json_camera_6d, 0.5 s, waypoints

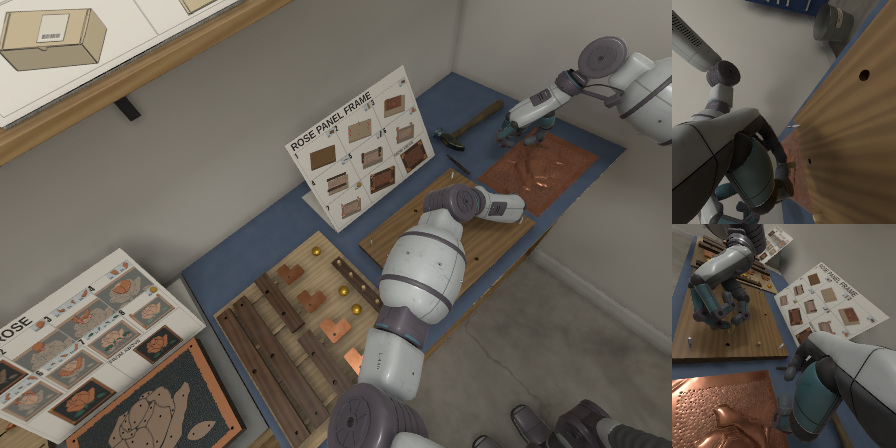R 505 -220 872, 17 52 84, -99 9 14, 12, tips 25 36 133, 26 81 135, 8 55 93. L 428 -68 827, 37 -33 87, -92 -21 32, 0, tips 24 -44 133, 28 -68 136, 9 -55 79. Base. Camera 1607, -16 -52 -84
{"right": {"position": [0.505, -0.220, 0.872], "rotation": [-0.002, 0.851, -0.525, -0.986, 0.085, 0.142], "gripper": 0.012, "thumb": [0.025, 0.036, 0.133], "index": [0.026, 0.081, 0.135], "middle": [0.008, 0.055, 0.093]}, "left": {"position": [0.428, -0.068, 0.827], "rotation": [-0.082, 0.920, 0.384, -0.924, -0.214, 0.317], "gripper": 0.000, "thumb": [0.024, -0.044, 0.133], "index": [0.028, -0.068, 0.136], "middle": [0.009, -0.055, 0.079]}, "base": [0.000, 0.000, 0.000]}

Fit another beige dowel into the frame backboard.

{"right": {"position": [0.504, -0.221, 0.871], "rotation": [-0.002, 0.852, -0.524, -0.986, 0.084, 0.141], "gripper": 0.012, "thumb": [0.025, 0.036, 0.132], "index": [0.026, 0.081, 0.135], "middle": [0.009, 0.055, 0.093]}, "left": {"position": [0.440, -0.061, 0.852], "rotation": [-0.084, 0.916, 0.392, -0.925, -0.218, 0.311], "gripper": 0.000, "thumb": [0.025, -0.049, 0.131], "index": [0.029, -0.063, 0.133], "middle": [0.009, -0.055, 0.079]}, "base": [0.000, 0.000, 0.000]}
